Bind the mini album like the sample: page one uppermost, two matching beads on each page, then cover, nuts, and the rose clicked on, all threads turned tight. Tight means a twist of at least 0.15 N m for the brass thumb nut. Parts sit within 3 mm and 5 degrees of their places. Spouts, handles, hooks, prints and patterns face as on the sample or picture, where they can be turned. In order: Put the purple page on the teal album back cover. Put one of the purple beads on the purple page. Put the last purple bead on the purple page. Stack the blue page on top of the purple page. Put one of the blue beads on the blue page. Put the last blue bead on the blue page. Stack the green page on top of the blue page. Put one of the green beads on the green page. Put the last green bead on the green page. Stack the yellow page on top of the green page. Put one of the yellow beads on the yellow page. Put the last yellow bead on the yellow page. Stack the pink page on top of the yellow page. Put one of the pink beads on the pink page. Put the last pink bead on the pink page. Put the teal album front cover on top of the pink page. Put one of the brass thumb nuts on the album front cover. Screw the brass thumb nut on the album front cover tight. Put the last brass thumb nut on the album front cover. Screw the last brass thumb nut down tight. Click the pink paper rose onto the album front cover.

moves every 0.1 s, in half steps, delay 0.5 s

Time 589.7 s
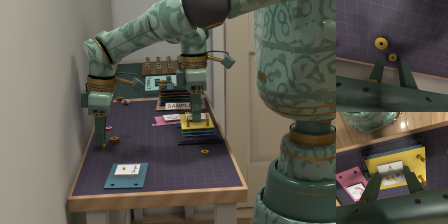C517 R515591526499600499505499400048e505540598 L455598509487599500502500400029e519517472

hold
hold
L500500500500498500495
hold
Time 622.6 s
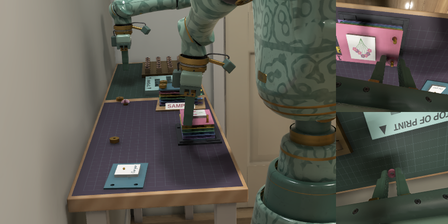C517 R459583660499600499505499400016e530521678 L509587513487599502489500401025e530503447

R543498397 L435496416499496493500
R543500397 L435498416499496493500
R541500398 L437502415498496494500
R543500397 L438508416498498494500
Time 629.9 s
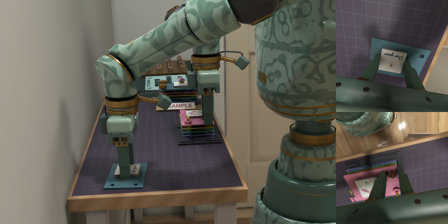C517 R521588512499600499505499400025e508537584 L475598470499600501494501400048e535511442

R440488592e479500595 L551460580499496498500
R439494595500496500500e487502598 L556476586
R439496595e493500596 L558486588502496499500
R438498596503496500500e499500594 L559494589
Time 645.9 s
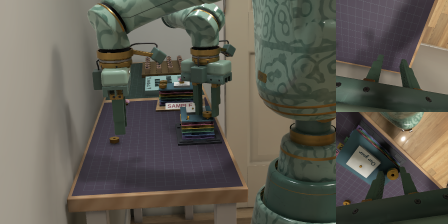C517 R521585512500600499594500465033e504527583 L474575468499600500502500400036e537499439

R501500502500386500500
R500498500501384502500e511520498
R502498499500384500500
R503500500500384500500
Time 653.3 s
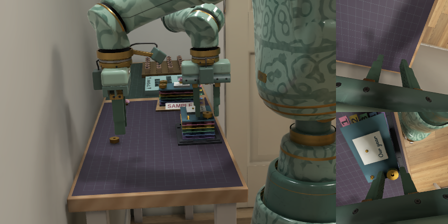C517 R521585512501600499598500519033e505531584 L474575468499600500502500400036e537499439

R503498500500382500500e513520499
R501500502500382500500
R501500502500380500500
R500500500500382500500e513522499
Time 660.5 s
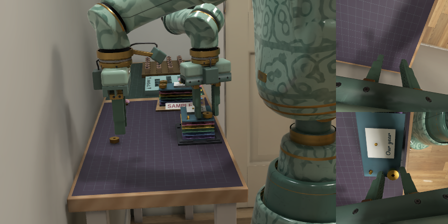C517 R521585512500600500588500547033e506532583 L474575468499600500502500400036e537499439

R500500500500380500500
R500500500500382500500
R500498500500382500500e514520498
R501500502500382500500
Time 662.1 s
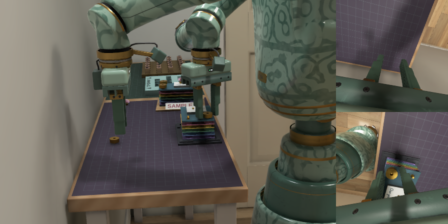C517 R521585512499600500416499446033e516547583 L474575468499600500502500400036e537499439

R500500500500516500500
R500500500500544500500
R500500500500574500500
R500500500500600500500e489486502
R500500500501614502500
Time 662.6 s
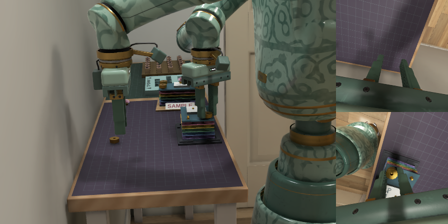C517 R521585512499600500417499444023e516548583 L474575468499600500502500400036e537499439

R500500500501618502500
R498500501500618503500e489484502
R497500500500620503500
R497500500501620502500
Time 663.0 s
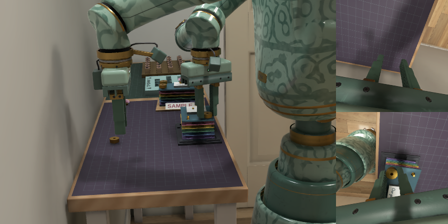C517 R521585512500600500402500479023e514545583 L474575468499600500502500400036e537499439

R496500501501620502500 L500500500
R496500501500620503500e489484502
R496500501500620503500
R496500501501620502500
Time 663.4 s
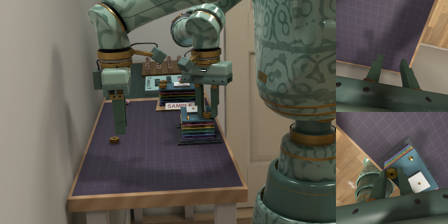C517 R522585512500600500420500560023e512542583 L474575468499600500502500400036e537499439

R496500501500620500500
R496500501500618500500e490484501
R497500503501618502500
R498500501501620502500
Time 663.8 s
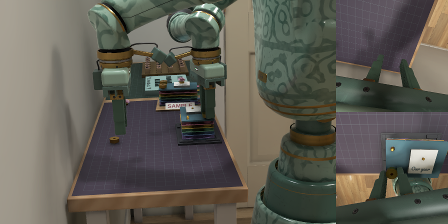C517 R522585512500600500494500600023e509538583 L474575468499600500502500400036e537499439

R498500501500618503500e493482501
R498500501501620502500
R498498501500620500500
R498498501500618500500
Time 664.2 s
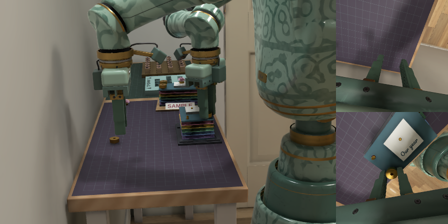C517 R521585512501600500572499569023e506533583 L474575468499600500502500400036e537499439

R500498500500618500500e492480499
R500498500500620500500
R501498502498620501500
R503498500498618501500
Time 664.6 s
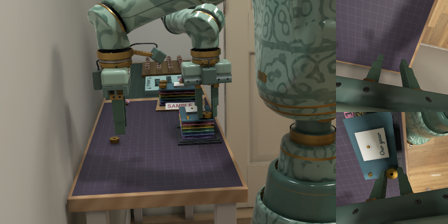C517 R521585512500600500599500489023e505529583 L474575468499600500502500400036e537499439

R502498499500618500500e496480495
R500498500500606500500
R501498502500582500500
R501498502500552500500
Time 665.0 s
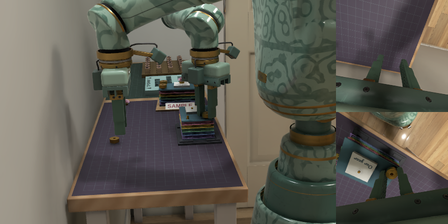C517 R521585512500600499556500417023e503524583 L474575468499600500502500400036e537499439

R502498499500524500500
hold
hold
R501498502500500500500
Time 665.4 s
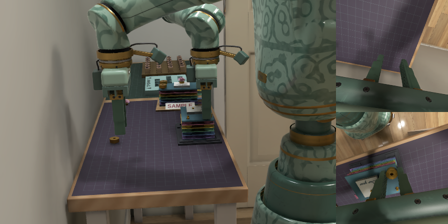C517 R521585512499600499480499402023e502519582 L474575468499600500502500400036e537499439

hold
hold
hold
R500498500500500500510
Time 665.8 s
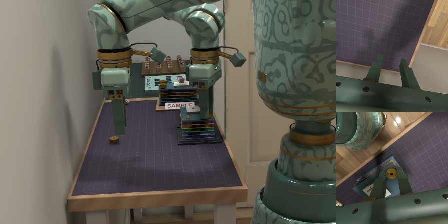C517 R521585512499600500464499407023e502519581 L474575468499600500502500400036e537499439

hold
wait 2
R501500502500484500500
R501500502500456500500
R501500502500426500500
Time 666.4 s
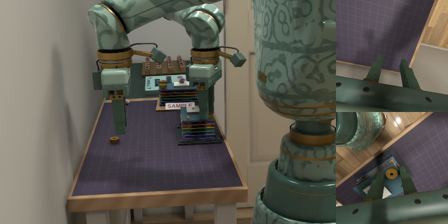C517 R521585512499600500464499407033e502519581 L474575468499600500502500400036e537499439

R500500500500402500500e505526506
R500500500500388500500
R501498502500384500500
R501498502500380500500
R501500502500380500500e508526503
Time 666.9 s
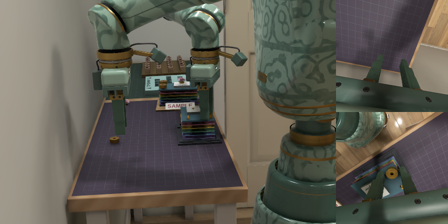C517 R521585512499600499485499401033e502520582 L474575468499600500502500400036e537499439

R500500500500380500500
R500500500500382500500
R500500500498380501500
R503500500498382501500e510524502
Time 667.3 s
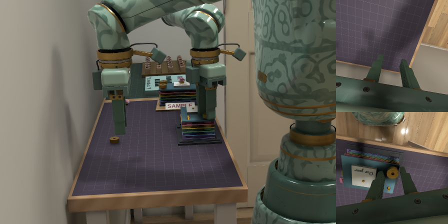C517 R521585512500600499561500421033e503525583 L474575468499600500502500400036e537499439

R503500500500382500500
R501500502501382502500
R500500500500382500500e510522499
R500498500500380500500
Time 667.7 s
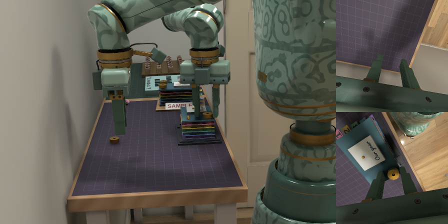C517 R521585512500600499600500496033e505530584 L474575468499600500502500400036e537499439

R501500502500380500500
R503500500500380500500e513520499
R503500500500382500500
R500498500498382501500
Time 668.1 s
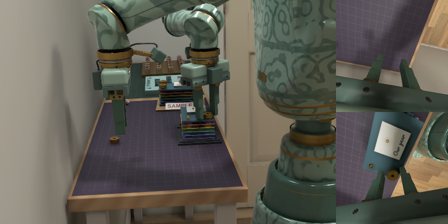C517 R521585512500600500568500573033e507535584 L474575468499600500502500400036e537499439

R500498500498380501500e513520499
R501500502500380500500
R503500500500382500500
R500500500500382500500e517520498
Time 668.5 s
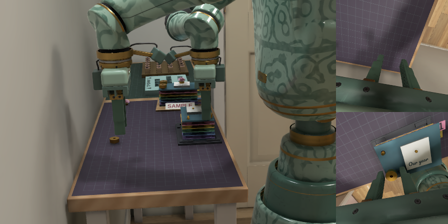C517 R521585512500600501488499599033e510539583 L474575468499600500502500400036e537499439

R500500500500382500500
R501500502500380500500
R501500502500394500500e513518499
R500500500500418500500
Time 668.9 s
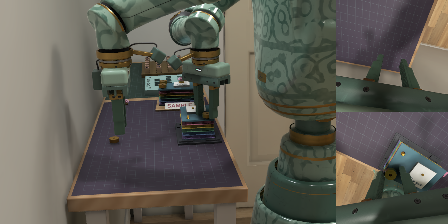C517 R521585512500600500416499555033e512542583 L474575468499600500502500400036e537499439

R500500500500448500500
R500498500500476500500
R501498502500494500467
hold
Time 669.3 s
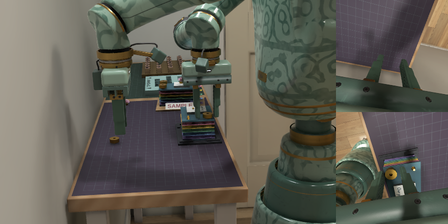C517 R521585512499600500404499473033e515546583 L474575468499600500502500400036e537499439

hold
hold
R500500500500514500500
R500500500500540500500
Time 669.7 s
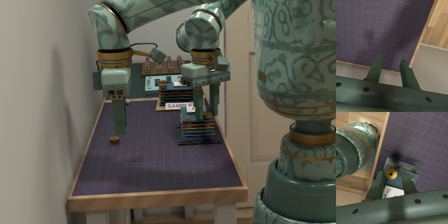C517 R521585512499600500417499444032e516547583 L474575468499600500502500400036e537499439

R500500500500570500500e493494501
R500500500500594500500
R500500500500606503500
R499500498500610503500e490484501
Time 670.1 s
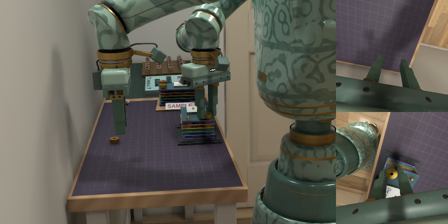C517 R521585512499600500415499447023e516547583 L474575468499600500502500400036e537499439

R497498500501612502500
R497498500500612500500
R497500500500612503500e489484502
R496500501500612503500
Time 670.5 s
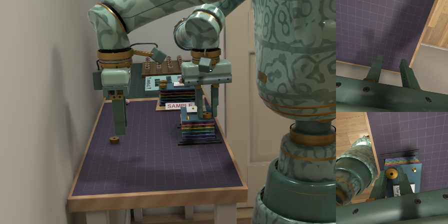C517 R521585512500600500400500505023e513544583 L474575468499600500502500400036e537499439

R496500501500612503500
R496500501501612502500
R496502501501612502500e490486498
R496502501501612502500
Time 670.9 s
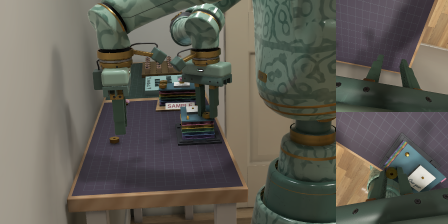C517 R522585512501600500435500576023e511541583 L474575468499600500502500400036e537499439

R496502501501612502500
R497500503500612500500
R498500501500612500500e491484502
R498500501500614500500
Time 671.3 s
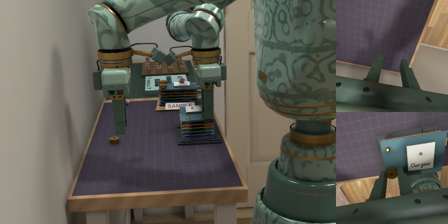C517 R521585512501600500510500600023e509537583 L474575468499600500502500400036e537499439

R498500501501614502500
R498500501501612502500e493482498
R498498501500612500500
R500498500498614501500
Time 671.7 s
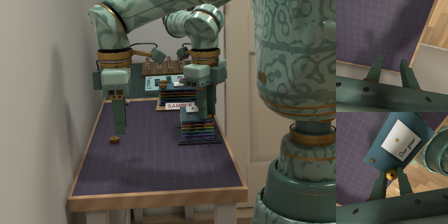C517 R521585512501600499578500562023e506533584 L474575468499600500502500400036e537499439

R498500501500614500500
R498500501500614500500e495482497
R497500500501602502500
R497500500501580502500
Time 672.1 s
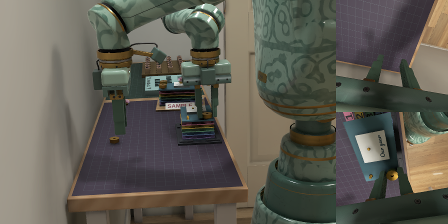C517 R521585512500600499599500486024e505530583 L474575468499600500502500400036e537499439

R498500501500552500500
R500500503500524500500
hold
hold
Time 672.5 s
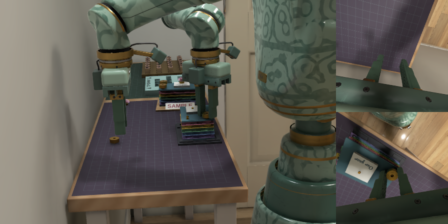C517 R521585512500600499561500421024e503525583 L474575468499600500502500400036e537499439

hold
R500498500500524500500
R500498500500552500500
R500498500500576500500e497488497
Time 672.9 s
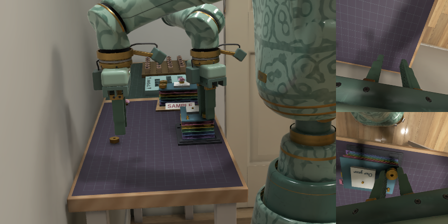C517 R521586512500600499541499409023e503524583 L474575468499600500502500400036e537499439

R501498502500588500500
R503498500500580500500
R503498500500560500500
R500498500498532501500
R500498500498512501500
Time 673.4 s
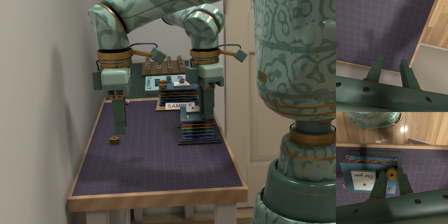C517 R521586512500600499518499402023e503522582 L474575468499600500502500400036e537499439

hold
hold
R500498500500502500510
hold
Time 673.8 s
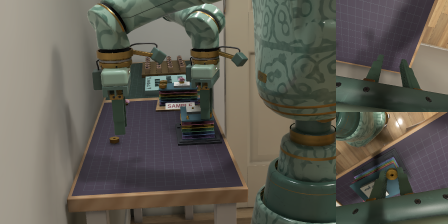C517 R521586512499600500468500405023e502519582 L474575468499600500502500400036e537499439

R500498500500500500500
R501496502 L500498506
R498480504500496500500 L496498522
R492466515500490500507 L490498546
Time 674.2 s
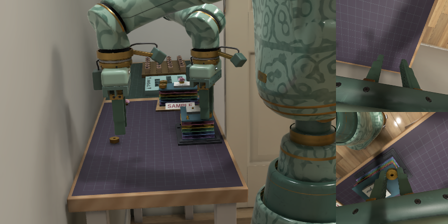C517 R521585512499600499466499406032e502519582 L474575468499600500502500400036e537499439

R471466546500472500500 L483500575
R449480579500454500500e470502584 L479500595
R434488597500442500500e473514606 L477498608
R433496600502440499500 L477500608
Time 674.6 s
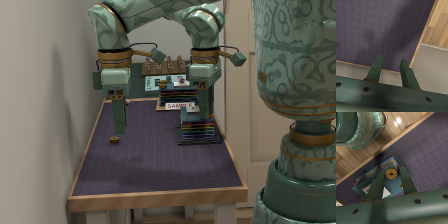C517 R521584512499600500467499406033e502518582 L473575470499600500502500400036e537499439

R435498599502438499500 L479506603
R433500600501438502500 L479514601e459508578
R432500602501438502500 L481532594
R433500603502438499500 L483548581
